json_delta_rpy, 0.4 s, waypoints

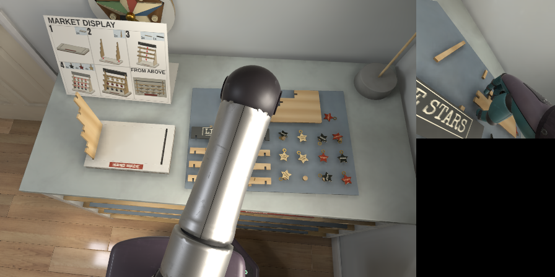R 618 -168 29, 5 -31 -95, 100 5 4, 25, tips 15 19 124, 15 74 126, 7 43 74, -10 40 66, -21 39 59. Base. Camera 122 -53 988, 38 7 -92, 9 -100 -4

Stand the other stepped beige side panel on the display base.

{"arm": {"position": {"x": -0.2, "y": 0.2, "z": -5.2}, "rotation": {"roll": 0.0, "pitch": -0.1, "yaw": 0.0}, "thumb": {"thumb_x": -0.1, "thumb_y": 0.0, "thumb_z": 0.0}, "index": {"index_x": -0.1, "index_y": -0.2, "index_z": 0.0}, "middle": {"middle_x": 0.0, "middle_y": 0.2, "middle_z": -0.5}, "ring": {"ring_x": 0.0, "ring_y": 0.1, "ring_z": -0.6}, "little": {"little_x": 0.2, "little_y": 0.0, "little_z": 0.0}}, "base": {"forward": -0.1, "left": -0.3, "turn_left": 0.0}}
